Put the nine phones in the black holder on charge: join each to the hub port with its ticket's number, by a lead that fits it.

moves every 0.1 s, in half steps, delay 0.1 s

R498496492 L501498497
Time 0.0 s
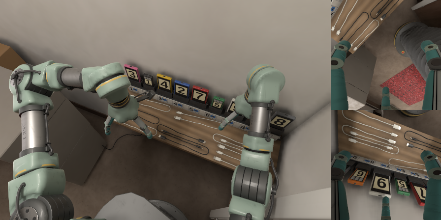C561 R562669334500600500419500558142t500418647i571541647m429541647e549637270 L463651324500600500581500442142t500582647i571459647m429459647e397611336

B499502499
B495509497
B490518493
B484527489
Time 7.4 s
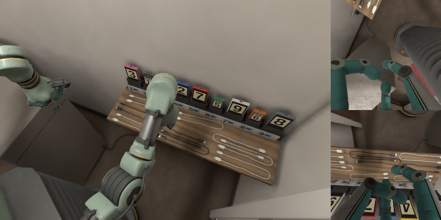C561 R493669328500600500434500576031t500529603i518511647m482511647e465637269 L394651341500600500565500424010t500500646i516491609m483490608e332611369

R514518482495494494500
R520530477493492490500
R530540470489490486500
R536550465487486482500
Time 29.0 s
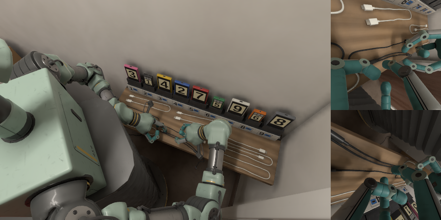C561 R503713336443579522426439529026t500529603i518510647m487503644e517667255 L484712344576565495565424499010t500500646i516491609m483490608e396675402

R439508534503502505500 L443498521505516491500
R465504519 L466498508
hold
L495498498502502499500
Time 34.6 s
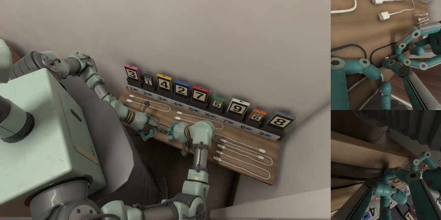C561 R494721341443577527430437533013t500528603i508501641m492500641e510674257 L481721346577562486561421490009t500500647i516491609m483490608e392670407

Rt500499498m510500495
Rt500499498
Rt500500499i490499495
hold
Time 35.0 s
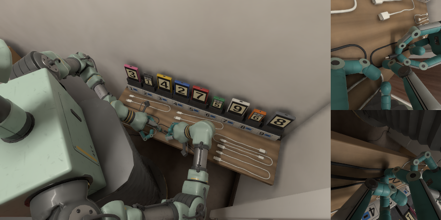C561 R494721341443577527430437533012t500527600i508501641m492501641e510674257 L481721346577562486561421490009t500500647i516491609m483490608e392670407

hold
L497496499
L493492499
R498496496 L487482500
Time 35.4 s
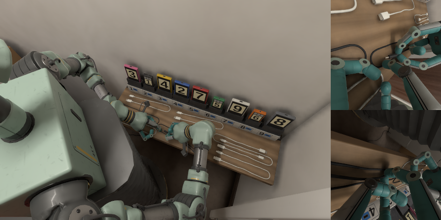C561 R494721341443577527430437533013t500528599i508501641m492501641e510674257 L481721346577562486561421490009t500500647i516491609m483490608e392670407

R498494496 L479472501
R498488496 L469456504
R499484498 L461448506
R499476498 L461448503
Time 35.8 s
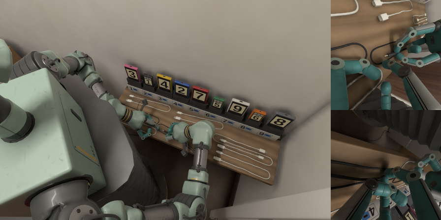C561 R494720341443577527430436533013t500528600i508501641m492501641e510674257 L478716347577562486561421490010t500500647i516491609m483490608e389667409

R499470498 L468458502
R499468498 L480472501
R499470498
R498476496
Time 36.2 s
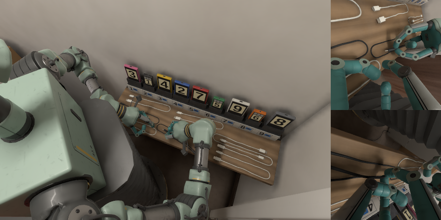C561 R494716341443577527430437533013t500528599i508501641m492501641e512672256 L473710348577562486561421490010t500500647i516491609m483490608e386664411

R499482498
R499488498
hold
hold
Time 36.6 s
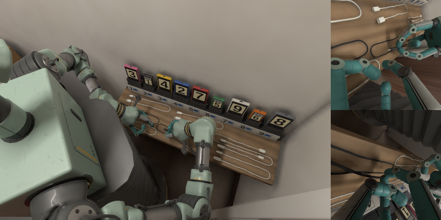C561 R494714341443577527430437533013t500528600i508501641m492501641e513671256 L473710348577562486561421490010t500500647i516491609m483490608e386664411

hold
hold
R505488496501502502500 L491494504500502496500
R511478495502506504500 L484492512499504489500
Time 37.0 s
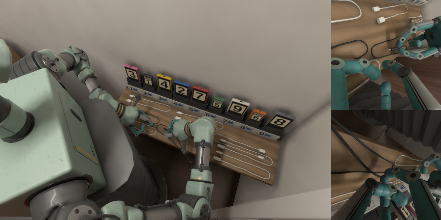C561 R494714341443577527430437533013t500528599i508501641m492501641e513671256 L473710348577562486561421490010t500500647i516491609m483490608e385664411

R524460495503512507500 L467488527499506480500
R533446495505516511500 L455484540499508474500
R539438494506520513500 L445482547499510470500e408432516
R539436494506520513500 L443482548498510468500
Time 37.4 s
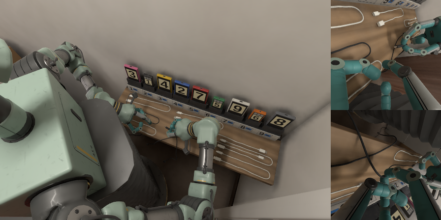C561 R498708341441574532435433536013t500528599i508501641m492501641e516668253 L468708353583553484552415489010t500499647i516491609m483490608e374656414

R537436493507520514500 L442482546498512468500
R532440489509518514500 L444484545500512469500
R529444486509518514500e508494470 L446484544500512469500e459442511
R524442480513520514500 L445484542500512469500e477446518
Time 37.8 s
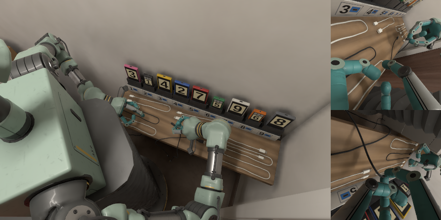C561 R504698340440568541444427540013t500528600i508501641m492501641e519666248 L459705361590538479535407487010t500499647i516491609m483490608e362645415

R517440470519524517500 L444480545498512468500
R510436457525528519500 L446480539496512469500
R503434447530530521500 L455482531496510473500
R499434443530530521500 L468486517498508481500
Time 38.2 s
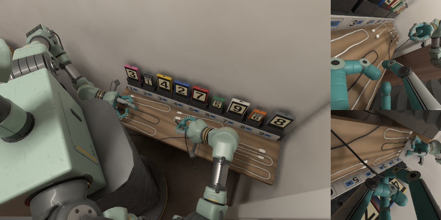C561 R507688336441558556457418539013t500528599i508501641m492501641e516668236 L451702368594522473519403486010t500499647i516491609m483490608e361638418

R498436441533530522500
R498436441533530522500
R497436444533530522500
R496434446533528522500
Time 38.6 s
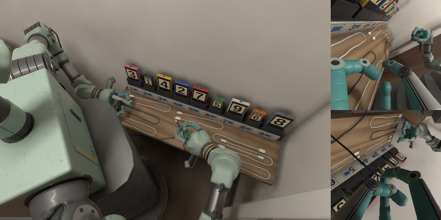C561 R507677328446539575473408529013t500528600i508501641m492501641e508672220 L448701370594516470512402486010t500499647i516491609m483490608e360637418

R497430453532524520500
R499428461530518517500e451518457
R499424470529510515500
R498420477528504513500
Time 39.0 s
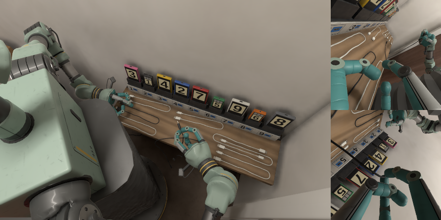C561 R507666321454520586486402515013t500528599i508501641m492501641e500675211 L448701370594516470512402486010t500499647i516491609m483490608e361637418

R498418483528500511500
R499416485528498511500
R499418485528498511500
R498420483525498510500
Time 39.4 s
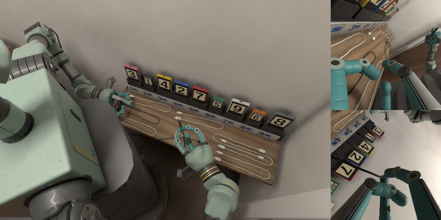C561 R507652318453504588493400500013t500528599i508501641m492501641e499675211 L448701370594516470512402486010t500499647i516491609m483490608e361637418

R499420485522498509500
R498422487519498507500
R500424491 L497498499
R502428495508500503500
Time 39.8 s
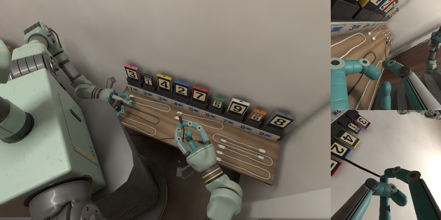C561 R507640316453491588498401489013t500528600i508501641m492501641e500675212 L448701370594516470512402486010t500499647i516491609m483490608e361637418

R502430495
R501432497
R500432496
R501430497
